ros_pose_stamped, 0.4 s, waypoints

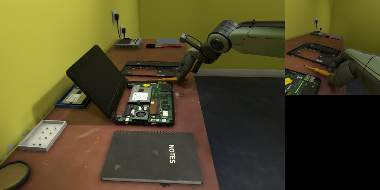R 453 335 29, 11 43 -90, 99 -10 7, 7, tips 21 42 148, 31 67 150, 9 70 150, -14 52 67. Camera -289 379 359, 86 13 -49, 13 -99 -4
pose: {position: {x: 0.4530, y: 0.3347, z: 0.0292}, orientation: {x: -0.716, y: -0.661, z: -0.188, w: 0.124}}
gripper: {position: 0.0075}
thumb: {thumb_x: 0.0208, thumb_y: 0.0419, thumb_z: 0.1484}
index: {index_x: 0.0306, index_y: 0.0665, index_z: 0.1499}
middle: {middle_x: 0.0086, middle_y: 0.0704, middle_z: 0.1504}
ring: {ring_x: -0.0135, ring_y: 0.0518, ring_z: 0.0674}

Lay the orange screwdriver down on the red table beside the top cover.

pose: {position: {x: 0.4527, y: 0.3338, z: 0.0240}, orientation: {x: -0.718, y: -0.663, z: -0.178, w: 0.114}}
gripper: {position: 0.0000}
thumb: {thumb_x: 0.0209, thumb_y: 0.0439, thumb_z: 0.1484}
index: {index_x: 0.0303, index_y: 0.0650, index_z: 0.1495}
middle: {middle_x: 0.0086, middle_y: 0.0692, middle_z: 0.1503}
ring: {ring_x: -0.0135, ring_y: 0.0514, ring_z: 0.0677}
